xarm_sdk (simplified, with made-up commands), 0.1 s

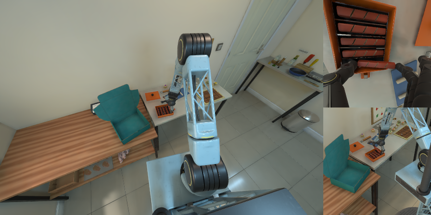R 730 -58 47, 29 1 -96, 96 4 29, 107, tips 0 -67 175, 30 113 166, 0 63 178, -30 109 170. Camera 15 186 918, 62 -14 -77, -22 -98 0
arm.set_servo_cartesian([729.9, -57.6, 47.5, 162.9, 0.1, 92.3])
arm.set_gripper_position(595)
arm.move_thumb(0.0, -67.3, 175.4)
arm.move_index(30.3, 113.2, 165.7)
arm.move_middle(0.0, 62.5, 177.8)
arm.move_ring(-30.3, 108.8, 169.7)

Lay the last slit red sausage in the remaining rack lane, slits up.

arm.set_servo_cartesian([733.0, -57.4, 55.3, 163.5, 0.5, 91.8])
arm.set_gripper_position(652)
arm.move_thumb(0.0, -73.3, 175.4)
arm.move_index(30.3, 117.2, 163.7)
arm.move_middle(0.0, 69.5, 177.8)
arm.move_ring(-30.3, 115.8, 164.7)
